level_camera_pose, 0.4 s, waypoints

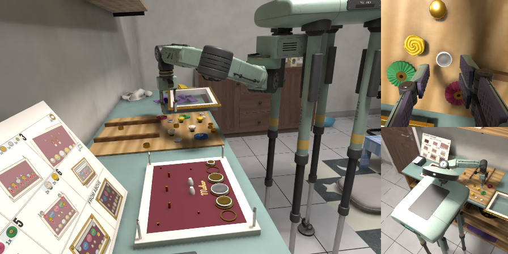R -115 309 1087, 0 100 0, -96 0 -29, 40. Base. Camera 383, -2 35 94, 100 5 0
R471577522500600500404500471040 B500500500

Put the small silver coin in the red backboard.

R471589522500600500404500472040
